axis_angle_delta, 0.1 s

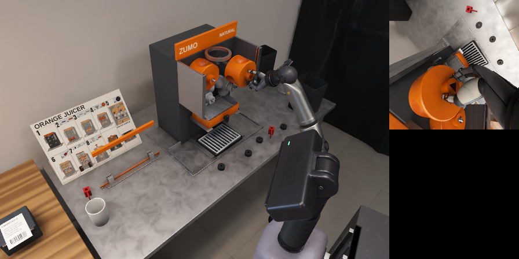R 438 -572 1126, 96 -27 3, 2 -5 -100, 29, tips 13 19 104, 20 61 105, 6 61 105, -8 36 47. Base. Camera 74 435 1775, 40 -62 -68, -85 -53 0

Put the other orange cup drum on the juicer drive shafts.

position: 0.3 -0.1 0.1; rotation: -0.36 -0.93 -0.03 0.5; gripper: 1.4; thumb: 0.1 2.6 -0.9; index: -0.2 -1.6 -0.4; middle: 0.0 -1.3 -0.4; ring: 0.0 0.0 0.0
base: 0.0 0.0 0.0
